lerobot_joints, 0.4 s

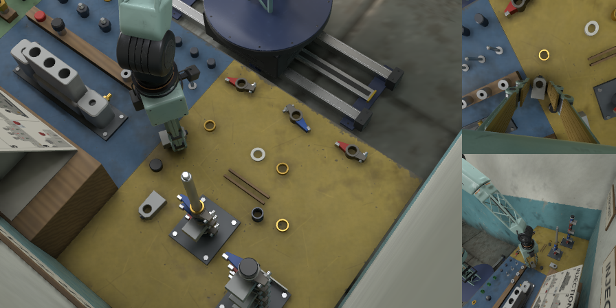R joints -24 59 92 0 29 -125, 807 341 31, 0 0 -100, 53 85 0, 52. Torso joints 230. Camera 1136 862 1223, -28 -29 -91, -62 78 -6
{"j1.pos": -23.7, "j2.pos": 58.8, "j3.pos": 91.9, "j4.pos": 0.0, "j5.pos": 29.4, "j6.pos": -124.5, "grip.pos": 29, "t1.pos": 230.2}

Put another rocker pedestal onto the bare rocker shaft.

{"j1.pos": -23.7, "j2.pos": 59.0, "j3.pos": 92.0, "j4.pos": 0.0, "j5.pos": 28.8, "j6.pos": -124.5, "grip.pos": 29, "t1.pos": 230.3}
